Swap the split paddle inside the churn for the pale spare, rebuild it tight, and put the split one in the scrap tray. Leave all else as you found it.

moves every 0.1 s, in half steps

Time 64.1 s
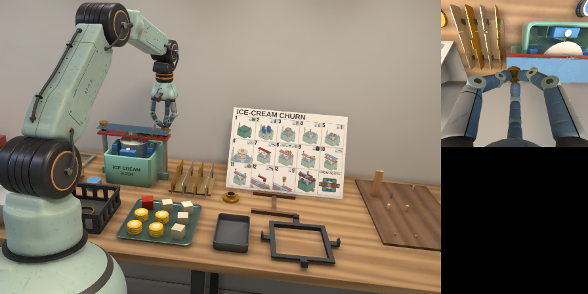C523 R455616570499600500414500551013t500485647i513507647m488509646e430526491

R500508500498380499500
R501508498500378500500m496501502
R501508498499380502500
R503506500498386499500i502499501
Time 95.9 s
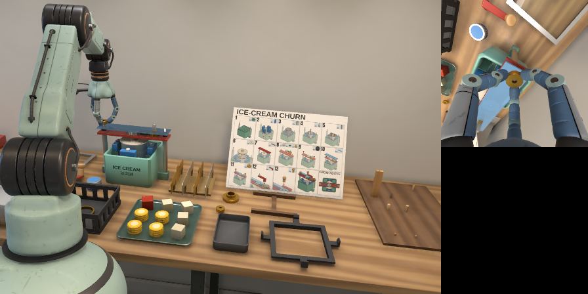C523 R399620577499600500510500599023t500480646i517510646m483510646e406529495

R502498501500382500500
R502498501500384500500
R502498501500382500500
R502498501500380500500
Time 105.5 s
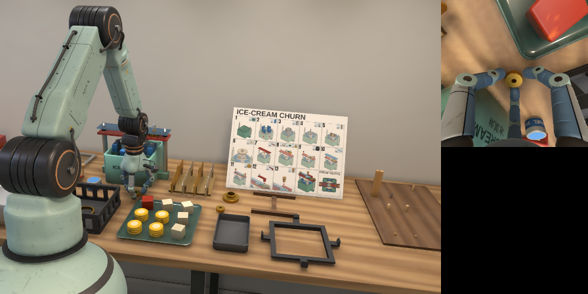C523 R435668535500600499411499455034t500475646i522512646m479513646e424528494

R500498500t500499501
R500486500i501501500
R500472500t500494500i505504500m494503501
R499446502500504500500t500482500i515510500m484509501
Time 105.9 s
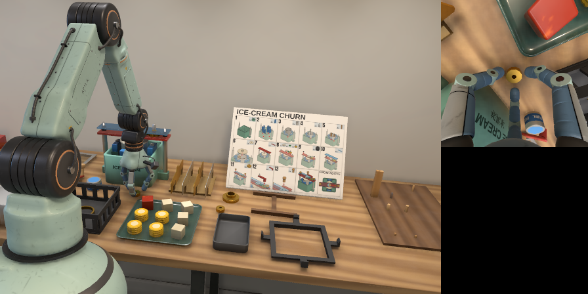C523 R435663535499600499410499455043t500470647i526515647m475515647e424526492

R499420504500506500500t500471500i525515500m475514500
R499400507500512500500m479512500
R498388511500520500500
R498384517500528500500
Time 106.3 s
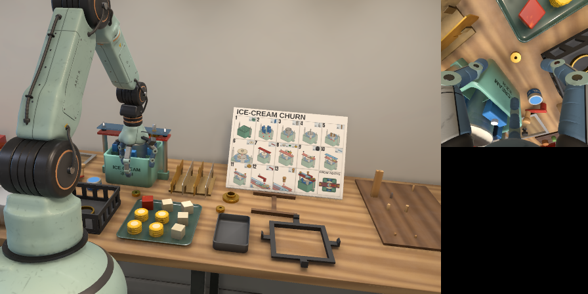C523 R435640537500600500406500467095t500444647i548528647m452528647e421515480

R496386523500534500500
R495398530499546502500
R496410539499558502500
R495428549498568499500
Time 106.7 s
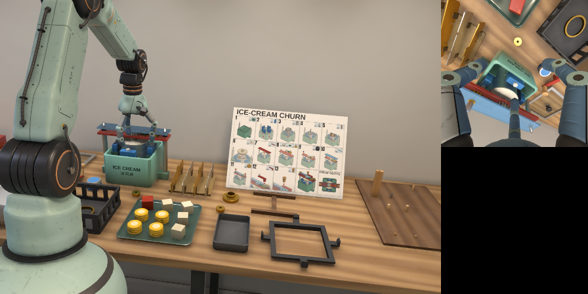C523 R434618544499600500400499505097t500444647i549528647m451528647e419509472

R493446554500576500500
R492468559500584500500
R490484560500590500500
R492496562502594501500
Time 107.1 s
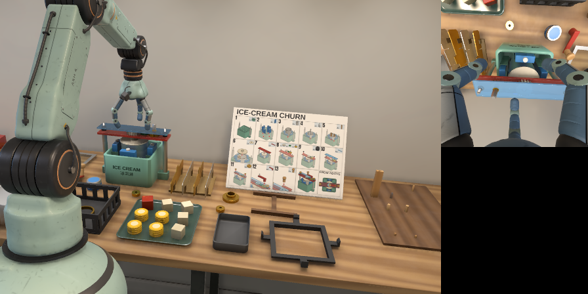C523 R432612557500600499423500564097t500444647i549528647m451528647e419513477

R492498562502594501500
R492498562500592500500
R492500562500590500500
R493500557502582501500
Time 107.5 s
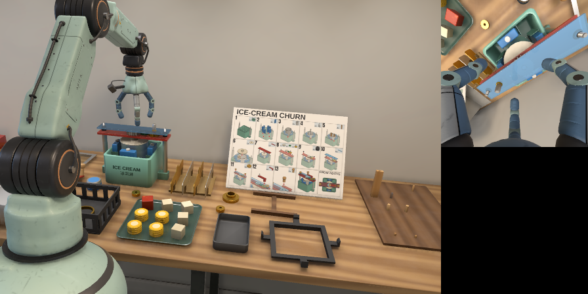C523 R430612571499600499481501598097t500444647i549528647m451528647e419521487

R494500547503570500500
R495500530501550498500
R497500519500530500500
R499498510502512501500
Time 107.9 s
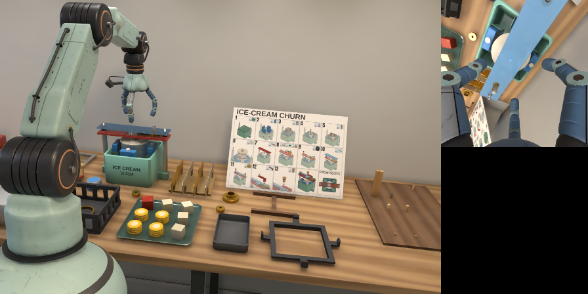C523 R429612577499600499514501599097t500444647i549528647m451528647e419527493

hold
hold
R500500500500500500500
hold
R500504500
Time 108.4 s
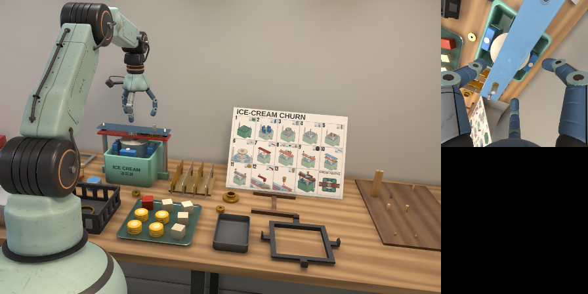C523 R429612577499600500514500599097t500444647i549528647m451528647e419527493

R498516499
R498532499
R500558500
R500574500
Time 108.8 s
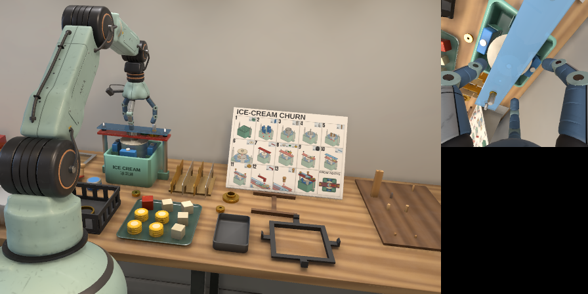C523 R429621577499600499514501599097t500444647i549528647m451528647e419529495

R500566500
R500542500
R501522498
hold
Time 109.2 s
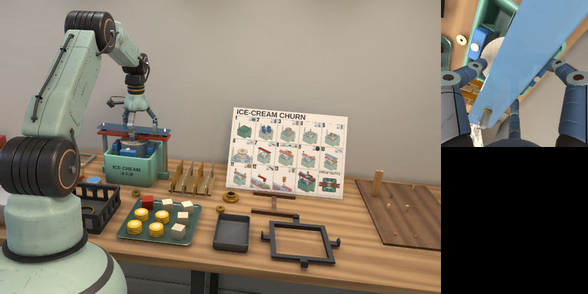C523 R429630577499600500514501599097t500444647i549528647m451528647e420532497

R500500500500502500500
Rt500507500i495497500m504497500
Rt500513500i490494500m510494500
Ri490494500
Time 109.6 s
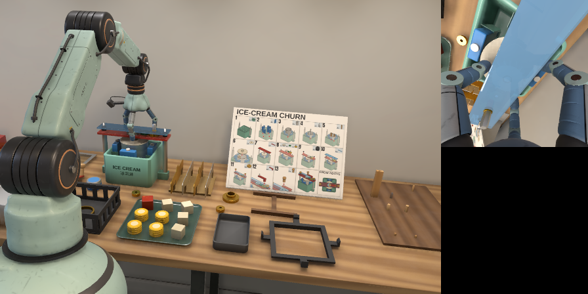C523 R429630577499600499515501599082t500451647i543525647m457525647e419532497

Rt500511500i490494500m510494500
Rt500497500i490494500m510494500
Ri490494500m511494500
Rt500502499i499500499m501499499
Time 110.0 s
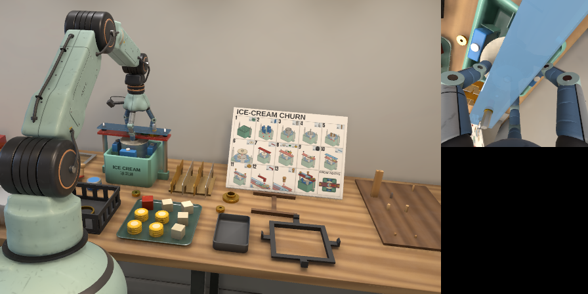C523 R429630577499600500515501599067t500450647i532519647m468519647e419532497

Rt500510499i496497499m505497498
Rt500515498i490494497m510494496
Rt500517497i486491495m514491495
Ri488491496m511491496
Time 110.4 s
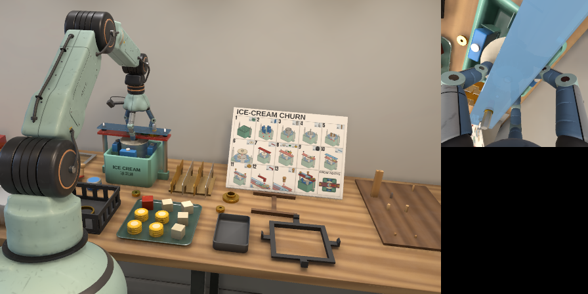C523 R429630577499600499515501599057t500454647i526518645m475519644e420532497

Rt500519496i491490496m508490497
Rt500518497i494490498m506490498
Ri495490498m505489498
hold
R500498500i496489497m504488497
R500490500
R500480500
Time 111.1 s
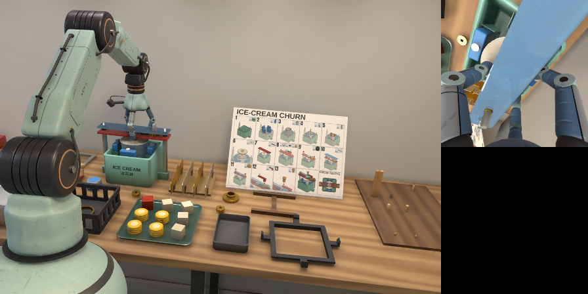C523 R429629577499600499515501599056t500453647i525518645m475518645e419532497

R500464500
R500450500t500519496i497488497m503488497
R501440498
R503440500
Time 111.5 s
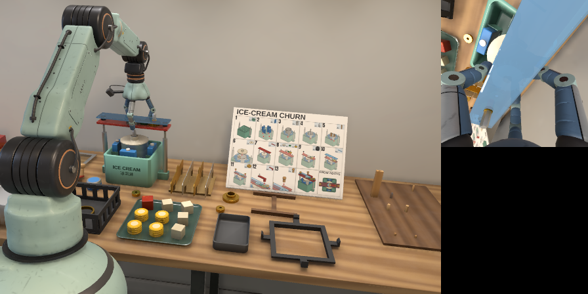C523 R430618577499600500515500599056t500453647i525517645m475518645e419528495

R508452497500504500500i498488498m502488498
R518464492500510500500
R532476485500518500500
R545488478498526499500
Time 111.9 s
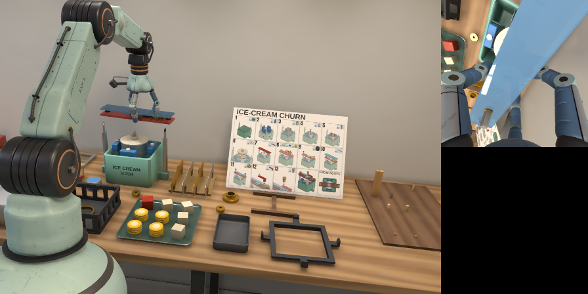C523 R435612575499600500525500597056t500453647i525517645m475518645e421525492

R556494475497532500500i499488497m501487497
R562494471499536502500
R565494471500538500500
R566494470498538499500
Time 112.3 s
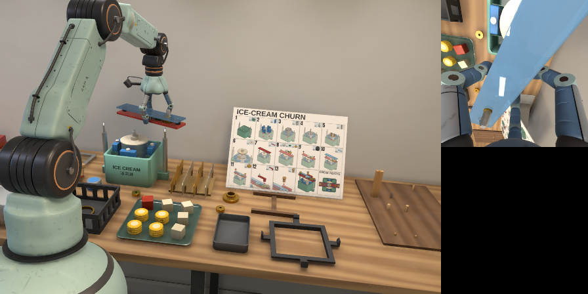C523 R448611569499600500550501586056t500453647i525517645m474517645e426523488

R566494470498538499500
R566496470500538500500
R565498471500538500500
R565500471498536499500
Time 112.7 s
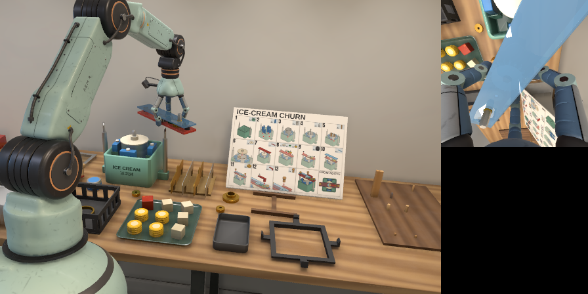C523 R463611562499600500573501568056t500453647i525517645m474517645e431521485

R565504471498536499500
R565508471500538500500
R565512471500538500500
R562514471500536500500
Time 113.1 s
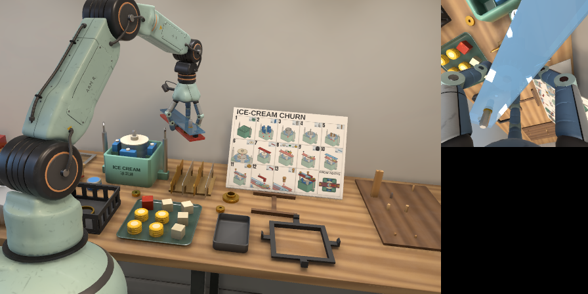C523 R477613556499600500589501545056t500453647i525517645m474517645e437521483

R563520470498536499500
R562522471498536499500
R563524473500536500500
R563526473500536500500
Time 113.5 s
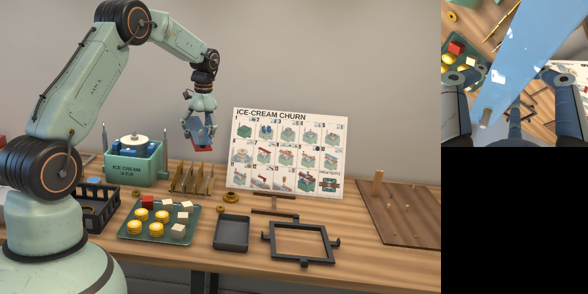C523 R491619549499600500598501518056t500453647i525517645m474517645e443524483

R562526471500536500500
R560526473500536500500
R560524473501534498500
R563524473500534497500
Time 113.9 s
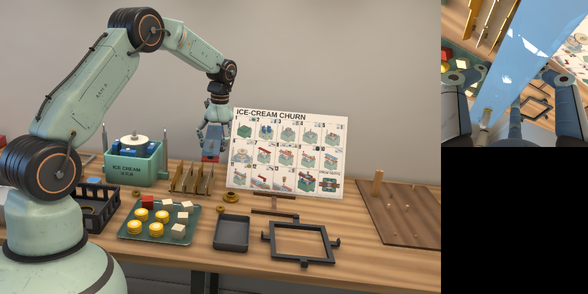C523 R505625543499600500600501491056t500453647i525517645m474517645e451527483

R563526473498536499500
R562526471500536500500i500488498m501488498
R563524473500536500500
R562526471500536500500
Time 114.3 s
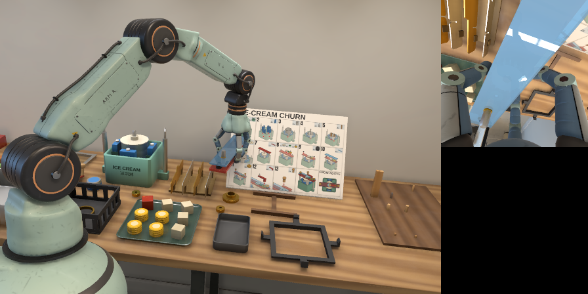C523 R519632537499600499593501464057t500453647i525517645m474517645e459533482

R562526471500536500500
R563524473501536498500
R563524473501536498500
R560526473500536500500
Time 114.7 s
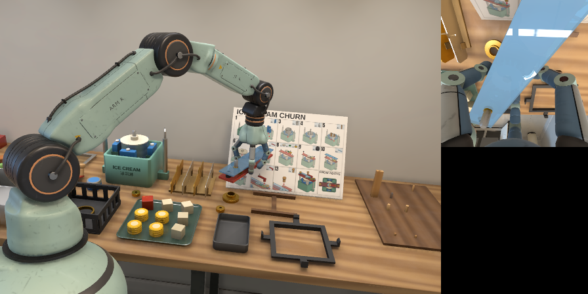C523 R533638531499600500580500440057t500453647i525517645m474517645e468540481

R560526473500536500500
R562524471500534500500
R560524473500534500500
R556524475501534498500
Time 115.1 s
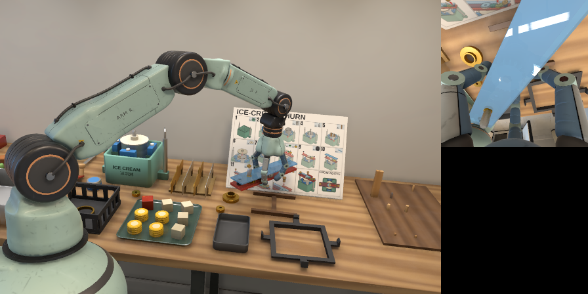C523 R546644525499600499561500420057t500453647i525517645m474517645e477550479

R549520477501528498500
R540514481501522498500
R529510488500516500500
R515504495500510500500
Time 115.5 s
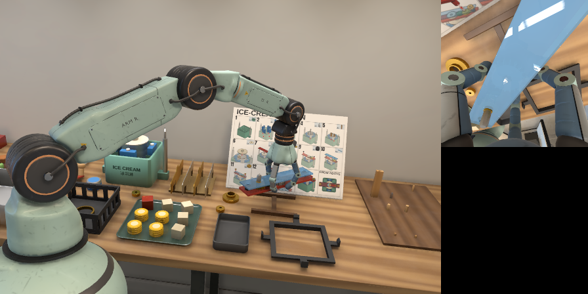C523 R554648521499600500548500412057t500453647i525517645m474517645e483558477

R507500498
hold
hold
R498504499
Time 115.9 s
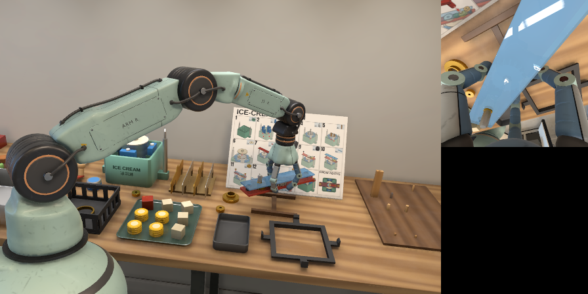C523 R554648521499600500547500412057t500453647i525517645m474517645e484559477

R497512497
R496528499502502501500
R494540498
R496548499502502501500
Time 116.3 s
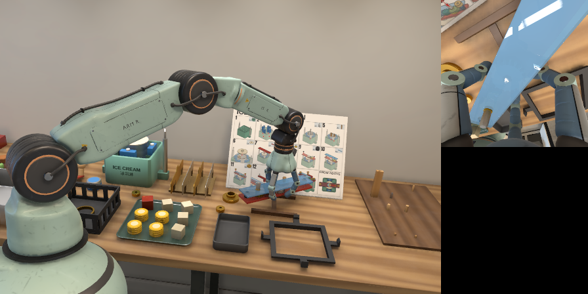C523 R553656520499600500546501411057t500453647i525517645m474517645e484561478

R497548500
R497544500
R498534499500500500500
R500524500
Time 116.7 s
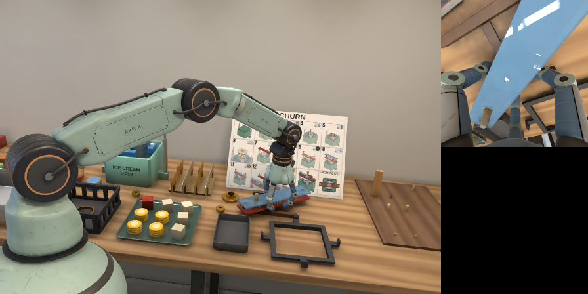C523 R553666520498600500545501411057t500453647i525517645m474517645e486567478

R502516501t500515497i498495499m503494499
R500510500t500505500i500497500m500497500
R500510500t500499500i501500500m499501501
R500510500t500497500i503501500m497502501
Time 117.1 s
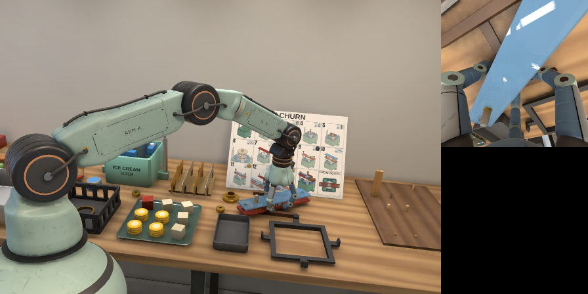C523 R553666520498600500545501411058t500451647i525518645m474517644e486568479

Rt500496500i505502500m495503502
Rt500485499i524512500m475513502
Ri523511501m470515502
Rt500494500i517508501m466516501
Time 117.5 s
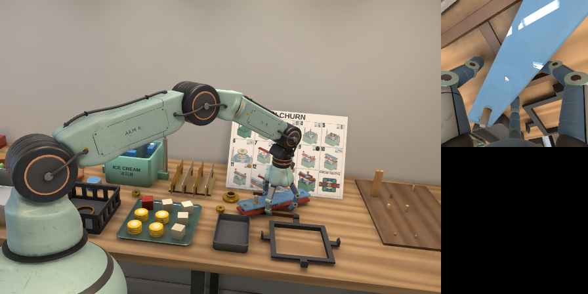C523 R553667520498600500545501411099t500437646i546528646m453528647e486569479

Rt500504500i506502500m485507499
R500496500t500506500m501499500
R500486500m507496501
R499470502t500502500m506497501
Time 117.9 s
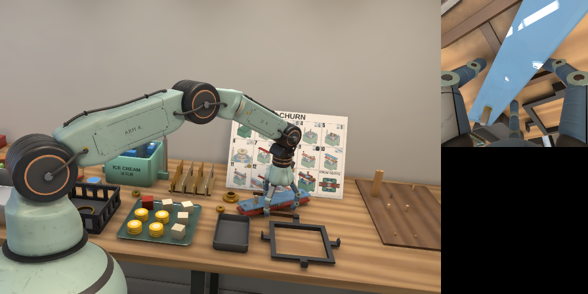C523 R553665520498600500545501411100t500442646i549528646m448530646e486568479

R494446500500498500500
R488428505500494500500t500504500i494497500m505497500
R467424514500480500500t500510500i489494500m511494500
R444432523500468500500i489494500
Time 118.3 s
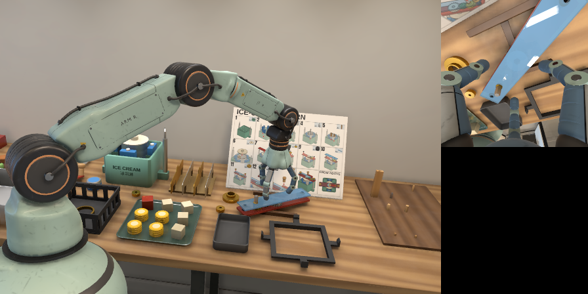C523 R548650523499600501555501416084t500449647i542525646m456525647e482557478

R422440533500456500500t500508500i489494500m511494500
R411450536497448500500t500510500i490494500m510494500
R404456538497446500500t500511500i490494500m510494500
R404460538500446500500t500512500i490494500m510494500
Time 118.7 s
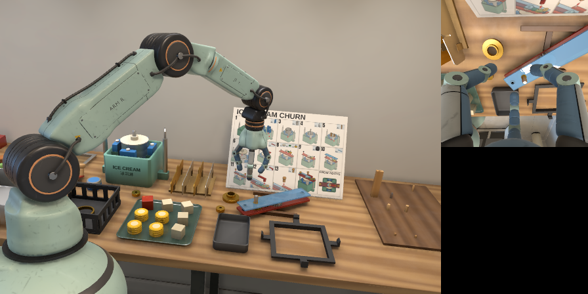C523 R528639531500600500582500443058t500461647i530518646m468519647e469540481

R404462541502444501500t500512500i496497500m510495500
R404460541499444502500t500505500i496498500m505497500
R405460540499446502500t500505500i497498500m504498500
R405460540499446502500t500503499i495497499m504497499
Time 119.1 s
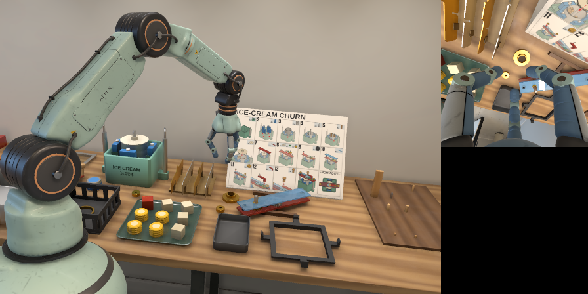C523 R507631540500600500598500482042t500470647i525515646m475515647e455530482

R404462538499446502500t500502500i499499500m501499500
R406462538502446501500t500505499i494497498m506496498
R405460540502444501500t500500501i501500500m499501500
R404460538499444502500i501501501
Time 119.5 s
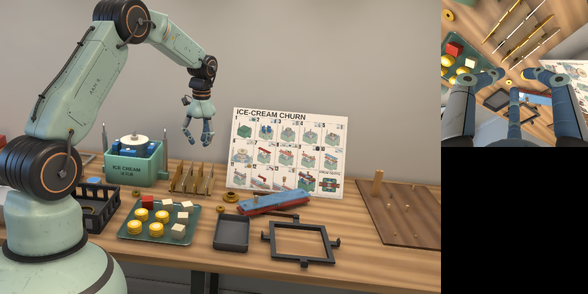C523 R486622549500600500597500525036t500473646i522513645m478513646e443523482

R405462540499446502500
R407462541500446500500t500499500
R405464540500446500500
R401468541500444503500
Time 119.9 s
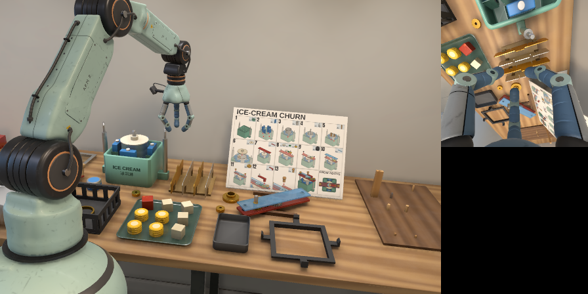C523 R465614558500600500578500562040t500472647i524514647m476514646e433519483

R401482541500444503500
R400492543499442502500
R400500543500442500500
R401506541502444501500
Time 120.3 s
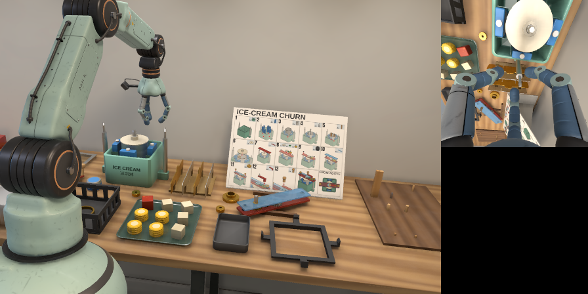C523 R445612566500600499548500587040t500472647i524514647m476514646e424520486

R412514538502450501500
R426520531499458502500
R448518521499470502500
R468514512502480501500
